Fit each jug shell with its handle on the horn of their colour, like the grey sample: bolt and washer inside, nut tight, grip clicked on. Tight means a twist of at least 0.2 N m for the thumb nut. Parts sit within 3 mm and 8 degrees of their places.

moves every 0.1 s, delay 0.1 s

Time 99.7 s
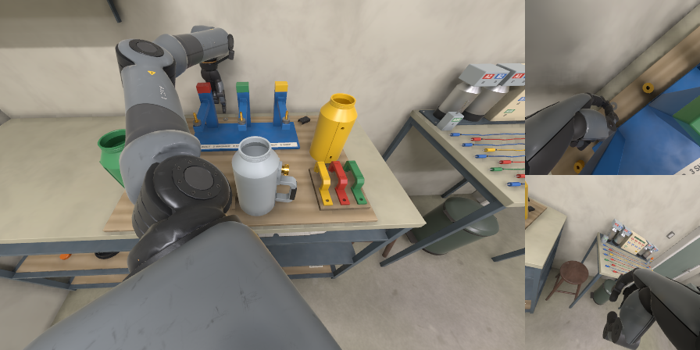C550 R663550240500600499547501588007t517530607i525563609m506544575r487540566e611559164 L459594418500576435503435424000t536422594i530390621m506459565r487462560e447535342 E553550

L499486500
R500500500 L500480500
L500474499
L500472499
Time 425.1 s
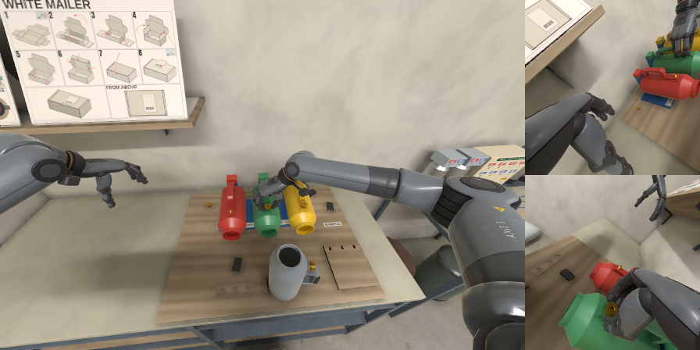C541 R508633354500600500401500483025t515527622i526569624m506569624r487541563e592568303 L402596341500600502466501406087t517505623i528402625m506401625r483401621e375559230 E495541

R499499501500445500500t501498501m500499500r500500502
R499500500500449499500t502501501i500498500m500496500r500500504
R500499500500460499500t502502501i500497500m500496500
R501500500500478499500t501499500m500496500e477494507
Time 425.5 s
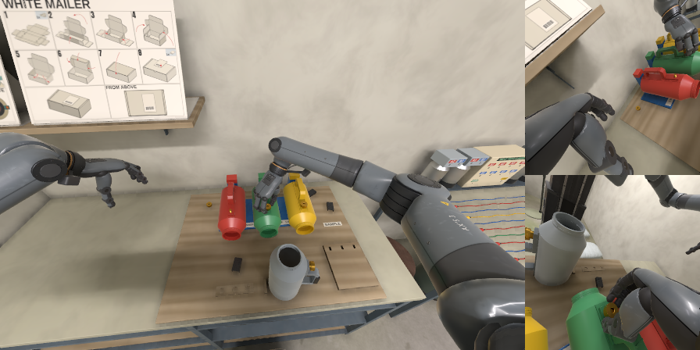C541 R507633354499600499440499420025t516526623i525567624m506566624r487541565e573570310 L402596341500600501466501406087t517505623i528402625m506401625r483401621e375559230 E495541

R501500500500501499500t500498500i500497500m500497500
R501500500500523499500t500504499i500499500
R502500500500541499500t503527492i499490497m500489495r500500498
R502500499500551500500t506544480i498481493m500481490r500500497
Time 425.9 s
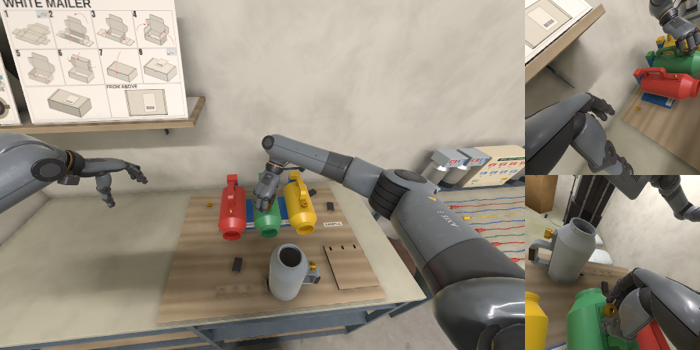C541 R507633354500600499432499427021t516526623i525564624m506563624r487541566e580569308 L402596341500600501466501406087t517505623i528402625m506401625r483401621e375559230 E495541

R501500498500555500500t508548472i498475489m500476486e551494478
R500500498500553500500t508544475i498476490m500477487r500500497
R500500498501547500500t508542477m500476487r500500497
R500500499501543500500t508538481i498480492m500479490
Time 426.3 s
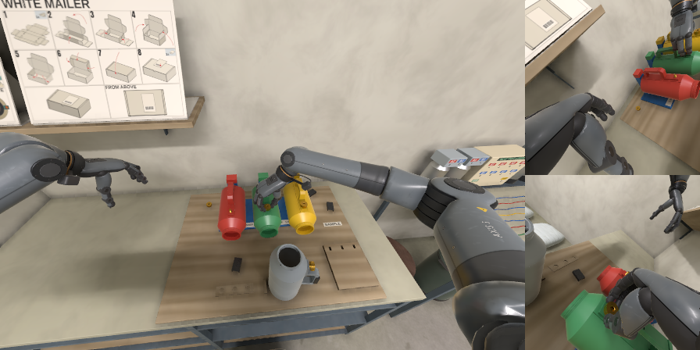C541 R507633354501600499400501496015t515531622i525563624m506563624r487541563e598566300 L402596341500600501466501406087t517505623i528402625m506401625r483401621e375559230 E495541

R500500499500538501500t507533486i499483494m500483492r500500497
R500499498500531501500t506526490i499487496m500486494
R500499498500520501500t505519494i499491497m500489496r500501497
R500500498500509501500t505514496i499493498m500492497r500501497
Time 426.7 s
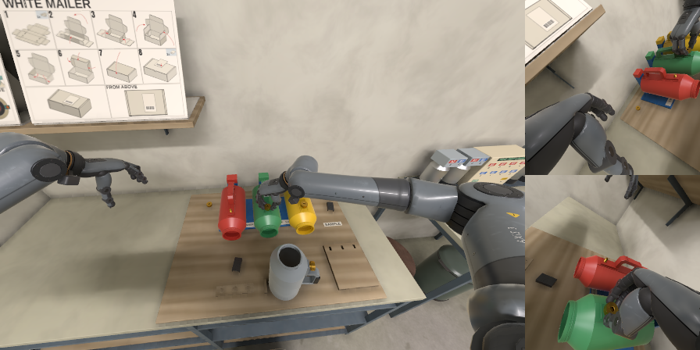C541 R508633354500600499410501545016t515531623i525564624m506563624r487541559e603566296 L402596341500600501466501406087t517505623i528402625m506401625r483401621e375559230 E495541

Rt504512497i499494498m500493497
Rt504512497m500492497r500501498
Rt504515496i499491498m500490496
R500500498t502508498i500496499m500495498r500501500
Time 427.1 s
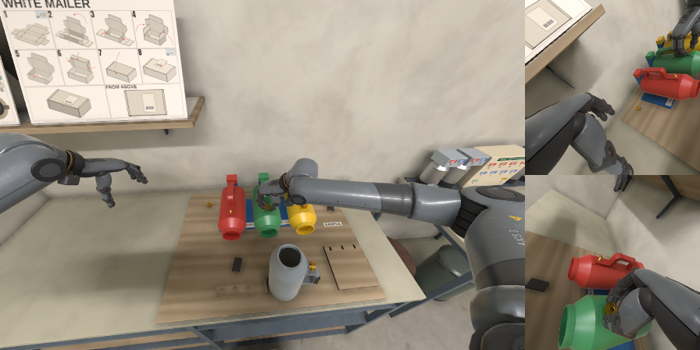C541 R508633354499600499412500548017t516530623i525564624m506563624r486542556e604566295 L402596341500600501466501406087t517505623i528402625m506401625r483401621e375559230 E495541

Rt499500500i500501500m500501500r500499501
Rt500499500r500499501
Rt500498500i500502500m500502500
Rt501498500i500502500m500502500
